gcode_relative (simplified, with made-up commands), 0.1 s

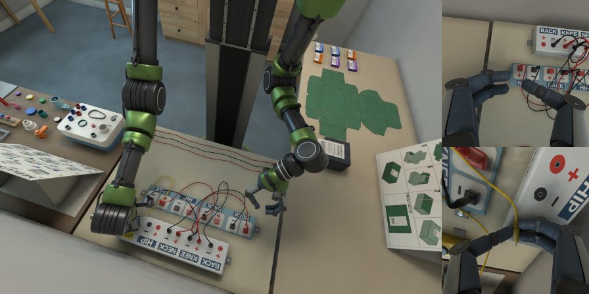R 577 -174 42, 7 -1 -100, 88 48 5, 7, tips 0 -12 127, 12 12 129, -12 12 129. L 454 241 152, 57 -1 -82, -1 -100 1, 18, tips 0 18 130, 12 -17 131, -12 -17 131. Base. Camera 664 124 810, -52 -10 -85, -28 96 6

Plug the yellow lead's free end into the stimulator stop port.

T1 G91 G1 X-2.4 Y-1.4 Z-0.3 A0.7 B-2.4 C-0.7 S13.6
T2 G91 G1 X0.0 Y0.0 Z0.0 A0.0 B0.0 C0.0 S17.2
